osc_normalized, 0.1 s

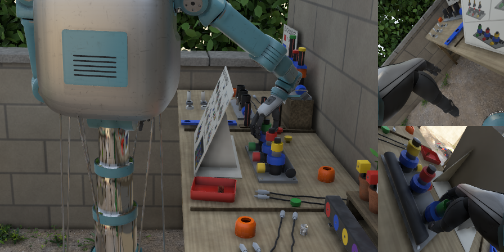R 294 -478 77, 0 1 -100, -62 79 0, 56, tips 15 11 125, 21 82 126, 4 81 126. L 282 -35 94, 0 0 -100, -100 0 0, 96, tips 15 12 123, 21 -106 124, 4 -106 125. Base. Camera -1495 -416 670, 94 11 -31, 13 -99 2

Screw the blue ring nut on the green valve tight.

[0.002, 0.001, -0.001, 0.004, -0.002, -0.237, 0.17, 0.004, 0.089, -0.012, -0.003, -0.041, -0.006, 0.003, -0.018, -0.006, 0.000, 0.000, 0.000, 0.000, 0.000, 0.000, -1.00, 0.000, 0.000, 0.000, 0.000, 0.000, 0.000, 0.000, 0.000, 0.000, 0.000, 0.000, 0.000]
